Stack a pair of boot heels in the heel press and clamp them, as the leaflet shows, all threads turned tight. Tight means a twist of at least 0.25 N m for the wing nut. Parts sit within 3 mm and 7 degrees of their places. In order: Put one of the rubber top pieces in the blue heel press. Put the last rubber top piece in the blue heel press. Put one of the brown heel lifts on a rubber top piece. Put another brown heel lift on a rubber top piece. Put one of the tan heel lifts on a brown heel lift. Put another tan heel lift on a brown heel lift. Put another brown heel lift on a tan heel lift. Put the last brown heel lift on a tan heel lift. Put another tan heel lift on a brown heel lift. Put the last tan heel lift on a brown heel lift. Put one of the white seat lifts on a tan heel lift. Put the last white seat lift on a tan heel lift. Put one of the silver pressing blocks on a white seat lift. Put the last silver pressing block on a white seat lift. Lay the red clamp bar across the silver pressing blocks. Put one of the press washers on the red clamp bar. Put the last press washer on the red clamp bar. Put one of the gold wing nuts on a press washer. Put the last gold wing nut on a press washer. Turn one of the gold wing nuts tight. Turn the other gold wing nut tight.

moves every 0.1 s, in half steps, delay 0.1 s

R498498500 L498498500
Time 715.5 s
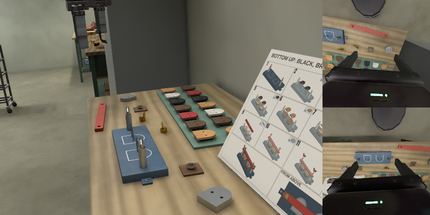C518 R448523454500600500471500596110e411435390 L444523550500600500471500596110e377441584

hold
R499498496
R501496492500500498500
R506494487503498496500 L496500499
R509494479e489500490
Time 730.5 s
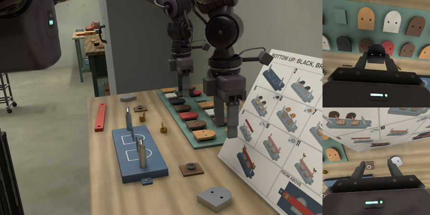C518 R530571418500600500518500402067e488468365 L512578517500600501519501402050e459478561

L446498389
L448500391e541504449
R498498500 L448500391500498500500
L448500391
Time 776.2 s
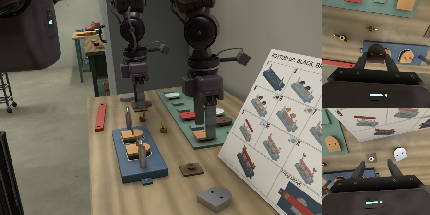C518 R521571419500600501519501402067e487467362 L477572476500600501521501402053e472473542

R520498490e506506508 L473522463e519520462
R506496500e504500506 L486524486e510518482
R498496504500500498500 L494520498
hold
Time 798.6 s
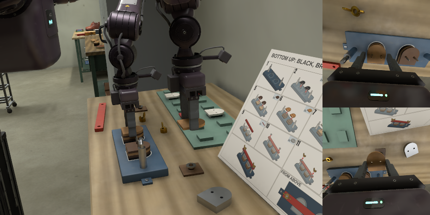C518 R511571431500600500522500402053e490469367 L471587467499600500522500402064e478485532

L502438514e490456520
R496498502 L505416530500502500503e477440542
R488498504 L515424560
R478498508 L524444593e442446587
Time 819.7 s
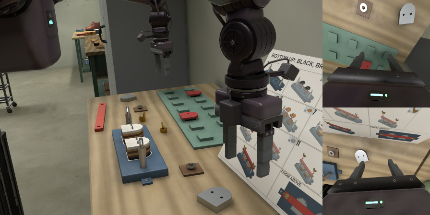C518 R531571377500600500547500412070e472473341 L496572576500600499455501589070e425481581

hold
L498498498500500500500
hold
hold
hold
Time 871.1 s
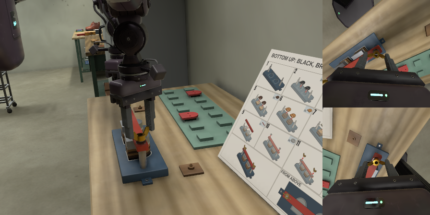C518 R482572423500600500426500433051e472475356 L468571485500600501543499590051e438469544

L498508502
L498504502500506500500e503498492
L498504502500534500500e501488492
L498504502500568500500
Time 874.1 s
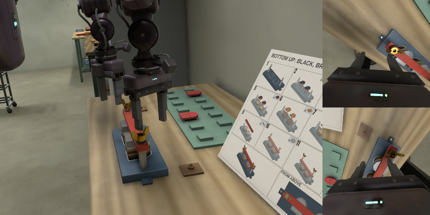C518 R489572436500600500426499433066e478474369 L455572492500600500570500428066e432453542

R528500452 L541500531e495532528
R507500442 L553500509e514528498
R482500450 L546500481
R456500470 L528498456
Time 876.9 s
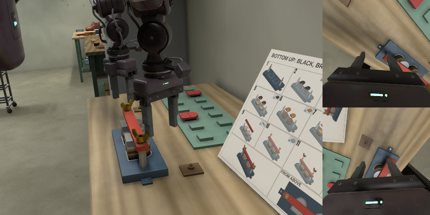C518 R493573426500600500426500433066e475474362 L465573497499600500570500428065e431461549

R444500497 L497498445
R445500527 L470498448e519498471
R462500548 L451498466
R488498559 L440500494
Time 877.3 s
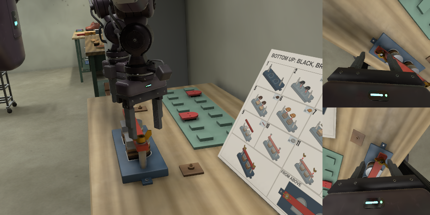C518 R484573428500600500426500433066e474475360 L464573486500600500570500428066e437461542

R518498550 L449500524
R542498529 L470500546
R552498502 L497500554
R549498472e491494480 L526500553
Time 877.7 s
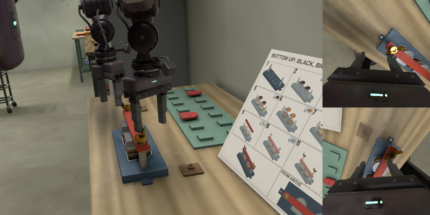C518 R489573436500600499426499433066e478475369 L455573492500600500570500428066e433461547

R532500453e484496463 L547500534
R507500442e478498452 L556500507
R476500451 L544500477
R450500473 L522498451
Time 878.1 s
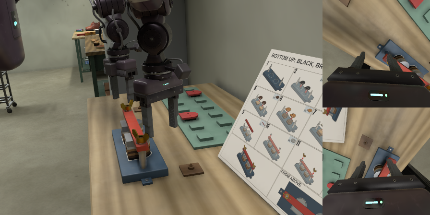C518 R493573426500600500426500433066e475474362 L465574497499600500570500428065e431461549

R444500483 L513498447e529502458
R457500481 L517498460
R471498489500494500500 L510498473500494498500
R479498507500482500500 L493498481500482500500
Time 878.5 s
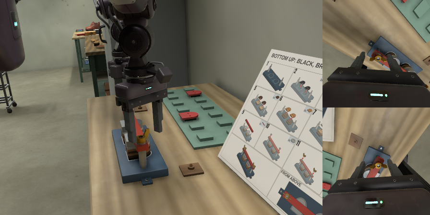C518 R484573422500600500426500433066e471475356 L469573487500600500570500429066e437462541

R484498514500482500500 L488500488500480500500
R490498511500490500500 L492500497
hold
hold
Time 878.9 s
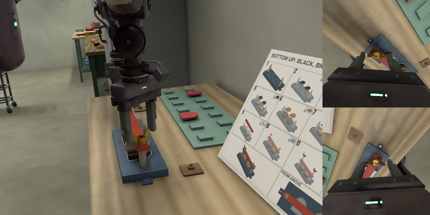C518 R482573424500600500433500425066e472475356 L468573485500600500577500436066e439463540

hold
hold
R498498502500500500460 L496498501500500500460
R498498502500500500460 L498498502500500500460
R498500502500500500460 L498500502500500500460
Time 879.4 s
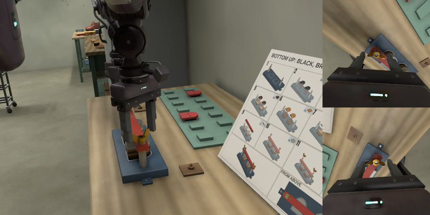C518 R482573423500600500433500425066e472475356 L468573485500600500577500436066e439463540

L498500502500500500460
R498498500500500500460 L496500501500500500460
R498498502500500498490 L496500501500500500490
R498498502500506498490 L496500501500506500490
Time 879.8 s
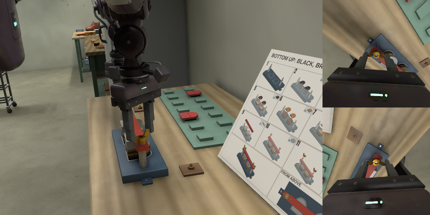C518 R482573423500600500434500425051e472475356 L468573485500600500577500436050e439463540

R498498502500530500490 L496500501500532500490
R498498502500560500500e502502500 L496500501500560500500
R498498502500584500500 L496500501500584500500
R498498502500598500500 L496500501500602500500e500472478
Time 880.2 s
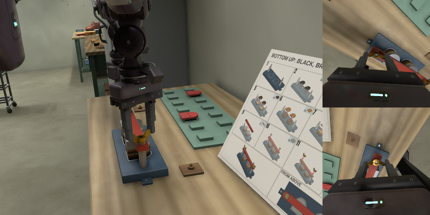C518 R482573423500600500418500443051e472476356 L468573485500600500559500419050e439461539

R498498502500604500500 L496500501500608500500
R498498502500604500500e502506500 L496500501500606500500
R498498502500592500500 L496500501500594500500e501494492
R498498502500578500500 L496500501500578500500
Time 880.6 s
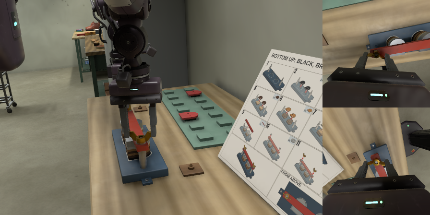C518 R482573423500600500402500517051e472478356 L468573485500600500484500401050e438455534

R498498502500562500500 L496500501500562500500
R498498502500550500500 L496500501500550500500e502504500
R498498502500542500500 L495500503500542500500e503514509
R498498502500534500500 L495500503500534500500
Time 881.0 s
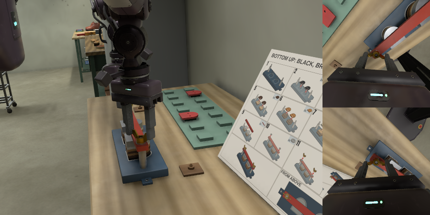C518 R482573423500600500421500561051e472479356 L468573485500600500439500421050e438455534

R498498500500522500500 L498500502500520500500
hold
hold
R498498502500502500515 L498500500500504500515
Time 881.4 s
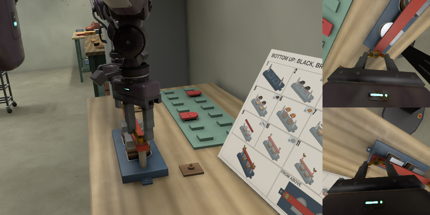C518 R482573424500600500432500573051e472480355 L468573485500600500428500431051e438455534

hold
hold
hold
hold
hold
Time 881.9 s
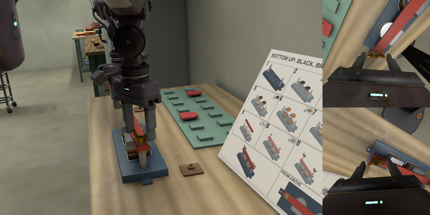C518 R482573424500600500432500573066e472480355 L468574485500600500427500431066e438455534

R496496499 L498496502
R496484499 L497484504
R498468498e496472499 L495468505
R503440484e482442487 L491440519
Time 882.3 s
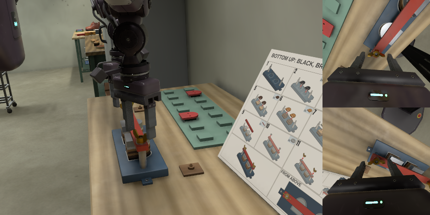C518 R482571423500600500432500574066e471479355 L468571485500600500427500432066e438454534

R507414467e464438470 L486414536
R509406457e454448460 L482406546
R509412455e455458466 L482414548
R505440470e470470483 L489442531
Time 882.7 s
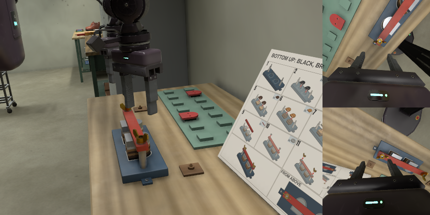C518 R484551414500600501432500573066e461465346 L465551494500600500427500432066e423442544

R502472488e490480500 L496470512
R502492498 L499490504
R502498500 L502498502
hold
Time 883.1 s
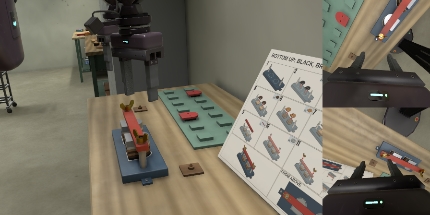C518 R485547413500600500432500574066e459463346 L465547496500600500427500432066e420440545

hold
hold
hold
R498498502
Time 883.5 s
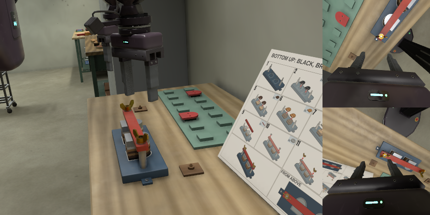C518 R485547413500600500432500573066e459463345 L465547496500600500427500432066e420440545

L496498501
hold
R496498501
L498500500
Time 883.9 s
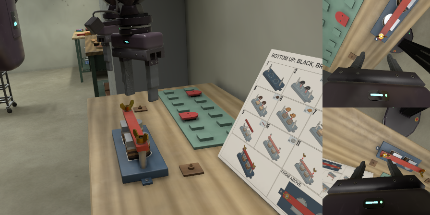C518 R485547413500600500432500574066e459463346 L464547496500600500427500432066e420440545

hold
hold
hold
hold
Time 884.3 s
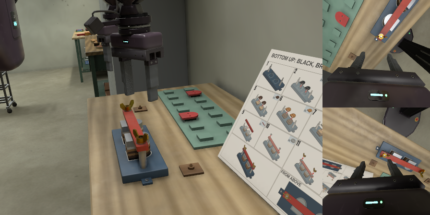C518 R485547413500600500432500574066e459463346 L465547495500600500427500432066e420440545

hold
hold
hold
hold
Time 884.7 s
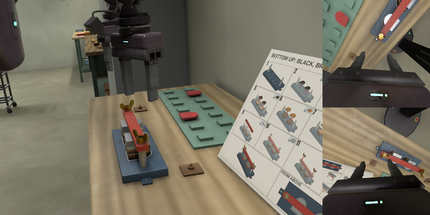C518 R485547413500600500432500574066e459463346 L465547495500600500427500432066e420440545

hold
hold
hold
hold
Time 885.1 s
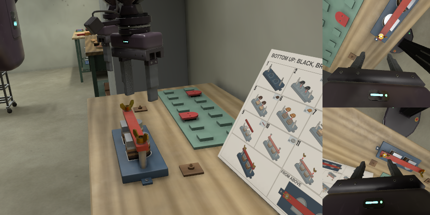C518 R485547413500600500432500574066e459463346 L465547495500600500427500432066e420440545

done
